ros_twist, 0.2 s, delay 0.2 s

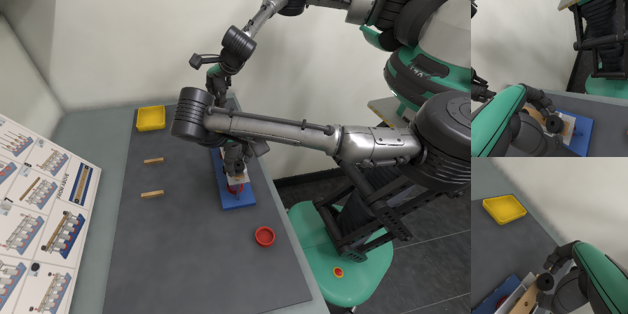R 538 -228 165, 0 0 -100, 28 -96 0, 37, tips 15 21 124, 24 73 125, 6 72 125, -10 40 66, -21 39 60. L 538 50 164, 0 -2 -100, 70 72 -2, 37, tips 15 -21 125, 24 -73 126, 6 -73 126, -10 -41 66, -22 -39 59. Base. Camera 619 401 551, -15 -69 -71, -98 21 0

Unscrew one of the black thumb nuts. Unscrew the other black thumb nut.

right_twist: {linear: {x: 0.000, y: 0.000, z: 0.000}, angular: {x: 0.00, y: 0.00, z: 0.00}}
right_gripper: {position: 0.037}
right_thumb: {thumb_x: 0.000, thumb_y: 0.000, thumb_z: 0.000}
right_index: {index_x: 0.000, index_y: 0.000, index_z: 0.000}
right_middle: {middle_x: 0.000, middle_y: 0.000, middle_z: 0.000}
right_ring: {ring_x: 0.000, ring_y: 0.000, ring_z: 0.000}
right_little: {little_x: 0.000, little_y: 0.000, little_z: 0.000}
left_twist: {linear: {x: -0.002, y: 0.001, z: -0.001}, angular: {x: -0.01, y: 0.00, z: -0.01}}
left_gripper: {position: 0.037}
left_thumb: {thumb_x: 0.000, thumb_y: 0.000, thumb_z: 0.000}
left_index: {index_x: 0.000, index_y: 0.000, index_z: 0.000}
left_middle: {middle_x: 0.000, middle_y: 0.000, middle_z: 0.000}
left_ring: {ring_x: 0.000, ring_y: 0.000, ring_z: 0.000}
left_little: {little_x: 0.000, little_y: 0.000, little_z: 0.000}
cmd_vel: {linear: {x: 0.000, y: 0.000}, angular: {z: 0.00}}
